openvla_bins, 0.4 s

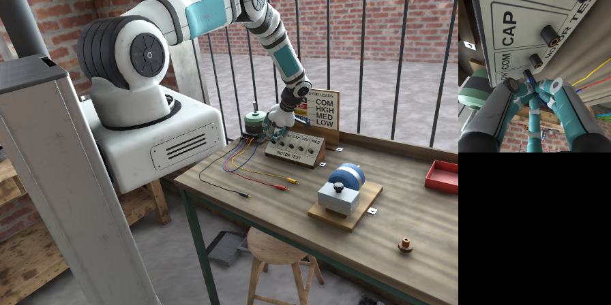R 168 -65 1258, -26 65 71, -93 3 -37, 10, tips 0 -10 145, 11 -3 145, 10 11 147, -9 12 147, -11 -2 144. Base. Camera 663, -15 -87 -48

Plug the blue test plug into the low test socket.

126 126 125 128 128 128 0 128 123 129 133 127 129 131 132 129 125 132 129 124 126 129 128 128 128
